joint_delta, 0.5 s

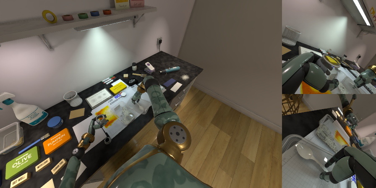R joints 95 41 -14 47 -130 70 35, 388 -387 775, 9 -4 -99, 30 95 -2, 8, tips 12 24 105, 13 53 107, 5 37 58. L joints 40 7 119 63 -52 -22 -12, 428 -142 849, -27 -94 -20, -96 28 -3, 23, tips 13 -21 103, 17 -59 104, 4 -54 105. Torso joints 650. Camera 103 -66 1387, 38 -52 -77, -80 -60 0

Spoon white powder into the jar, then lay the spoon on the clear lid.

R505500498504499500499503t501499499i500503499m500499504 L500501500501500500500485t501487498i500507499m500510496
